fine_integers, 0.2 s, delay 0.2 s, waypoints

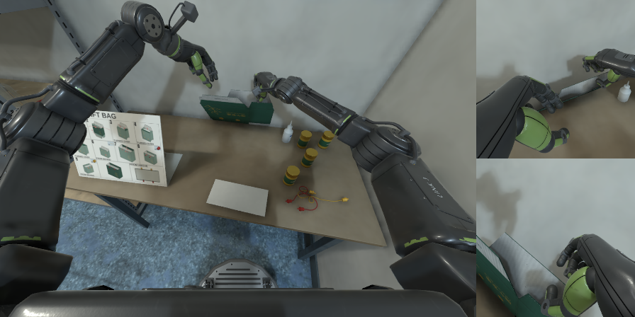R 765 -78 1048, 51 26 -82, 80 20 56, 19, tips 17 22 106, 17 69 108, 6 44 75, -10 40 66, -21 39 59. L 644 90 1154, -1 -41 -91, -98 18 -7, 31, tips 15 -24 124, 24 -70 126, 6 -70 125, -10 -40 66, -22 -39 60. Base. Head 0 50. Camera 102 0 1394, 64 0 -77, 0 -100 0
76545,-7816,104834,16613,22130,7812,1926,1700,2241,10626,1693,6934,10763,581,4401,7469,-962,3982,6596,-2104,3916,5930,64369,9012,115418,17895,-21833,4603,3108,1501,-2374,12445,2388,-6971,12565,649,-6994,12534,-983,-4022,6609,-2159,-3910,5999,0,0,0,-12,8713

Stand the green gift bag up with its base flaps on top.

76159,-8027,104540,17833,21409,7858,1132,1711,2636,10628,1793,6169,10773,579,4335,7406,-972,3977,6592,-2167,3902,5936,64357,8953,115451,17893,-21830,4606,3091,1514,-2389,12445,2384,-6965,12567,648,-7013,12540,-969,-4055,6657,-2092,-3921,5989,-10,-32,-2,3,8707
